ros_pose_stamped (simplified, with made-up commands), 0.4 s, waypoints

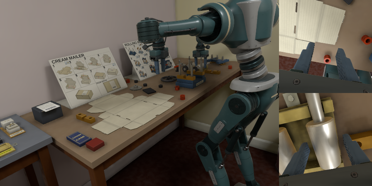R 501 -242 42, -1 0 -100, -98 -21 1, 63. L 308 318 162, 0 -1 -100, 21 -98 1, 41. Base. Camera -609 1066 471, 79 -51 -34, -57 -81 -10
right_pose: {position: {x: 0.5008, y: -0.2419, z: 0.0420}, orientation: {x: 0.778, y: -0.628, z: -0.002, w: 0.003}}
right_gripper: {position: 0.0634}
left_pose: {position: {x: 0.3078, y: 0.3181, z: 0.1621}, orientation: {x: 0.994, y: 0.106, z: 0.001, w: 0.004}}
left_gripper: {position: 0.0414}
base: {forward: 0.0000, left: 0.0000, turn_left: 0.000}

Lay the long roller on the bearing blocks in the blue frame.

right_pose: {position: {x: 0.5008, y: -0.2420, z: 0.0366}, orientation: {x: 0.780, y: -0.626, z: -0.004, w: 0.000}}
left_pose: {position: {x: 0.3078, y: 0.3181, z: 0.1621}, orientation: {x: 0.994, y: 0.106, z: 0.005, w: -0.001}}
base: {forward: -0.0005, left: 0.0002, turn_left: 0.000}
